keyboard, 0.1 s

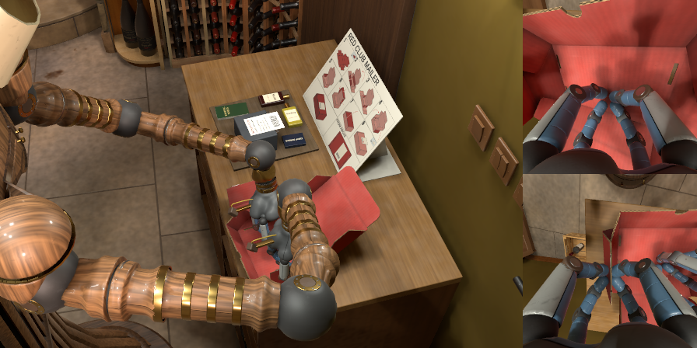R 77 1414 862, 3 100 -7, 41 5 91, 10, tips 0 -16 172, 14 1 172, 1 14 172, -15 -1 171. L 42 1509 1008, 18 92 -35, -89 31 34, 13, tips 0 12 174, 19 0 178, 0 -20 179, -14 -1 175. Base. Camera 2329, 0 77 64, 100 0 0

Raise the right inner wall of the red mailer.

R> z4 thumb 0 -1 0 index 1 0 1 middle 0 1 1 L> z8
